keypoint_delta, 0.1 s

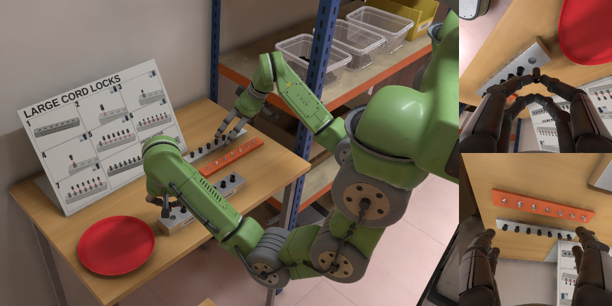R 58 838 1144, -33 92 21, -53 0 -85, 126, tips 18 -74 147, 18 74 147, -18 74 147, -18 -74 147. L -115 849 844, -2 89 45, -100 0 -4, 8, tips 19 13 146, 18 -11 146, -18 -7 146, -18 4 147. Base. Camera 943, 3 64 77, 100 -4 0

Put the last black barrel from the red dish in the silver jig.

R500500500 L503510501515500502499500500t500490495i501515493m500515492r500483492 B500500500
